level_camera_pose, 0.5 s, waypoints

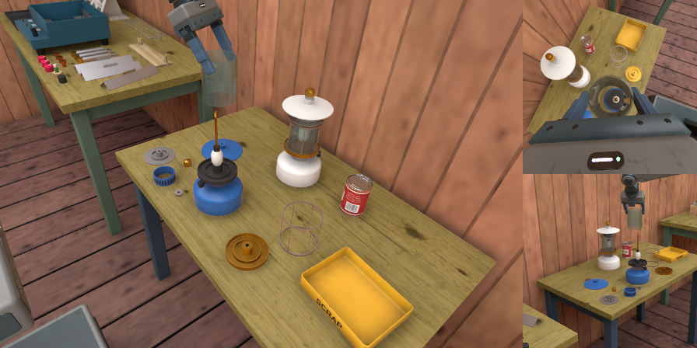R -72 276 707, 48 84 -23, -42 -1 -91, 77. Base. Camera 661, 3 63 78, 100 -5 0
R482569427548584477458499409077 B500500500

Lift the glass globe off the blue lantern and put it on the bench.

R492585442550584478461499408072
